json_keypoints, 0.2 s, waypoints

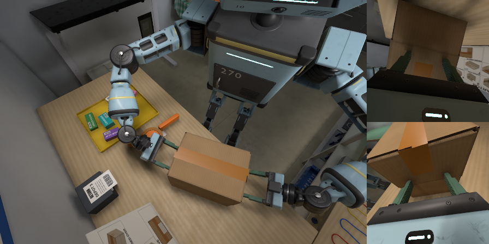R 517 -127 118, -12 90 -42, 99 12 -2, 80. L 479 174 124, 9 -90 -42, 99 11 -1, 80. Base. Camera 702 12 782, -47 -23 -85, -45 89 0
{"right": {"points": [531.8, -234.8, 168.9, 467.7, -133.0, 119.5, 567.0, -120.9, 117.1]}, "left": {"points": [468.4, 281.8, 174.2, 529.2, 178.8, 123.2, 429.6, 168.3, 124.1]}, "base": [0.0, 0.0, 0.000]}

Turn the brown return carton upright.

{"right": {"points": [530.6, -226.3, 168.0, 466.7, -124.4, 118.5, 566.0, -112.4, 116.1]}, "left": {"points": [468.5, 272.6, 173.3, 529.5, 169.7, 122.2, 429.9, 159.0, 123.0]}, "base": [-0.1, 0.2, 0.000]}
